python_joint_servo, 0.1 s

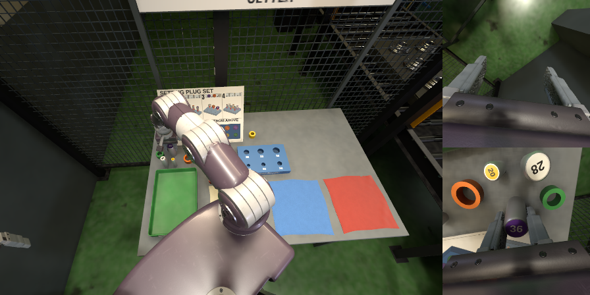R joints 5 73 11 61 0 34 34, 559 -228 64, 1 0 -100, 63 77 1, 36. L joints 26 37 8 97 0 38 -26, 446 378 262, 0 0 -100, 0 100 0, 94. Torso joints 891. Base. Head -43 57. Camera -5 -47 903, 39 -37 -84, -68 -73 0
right.servo_j([0.081, 1.278, 0.192, 1.067, 0.007, 0.594, 0.598])
right.gripper.move(0.036)
left.servo_j([0.458, 0.650, 0.137, 1.688, 0.002, 0.667, -0.460])
left.gripper.move(0.094)
torso.move(0.891)
base.move(0.000, 0.000, 0.000)
head.move(-0.751, 0.998)

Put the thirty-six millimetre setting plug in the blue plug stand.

right.servo_j([0.081, 1.245, 0.197, 1.093, 0.009, 0.596, 0.596])
right.gripper.move(0.000)
left.servo_j([0.459, 0.649, 0.137, 1.690, 0.002, 0.665, -0.461])
head.move(-0.749, 0.999)
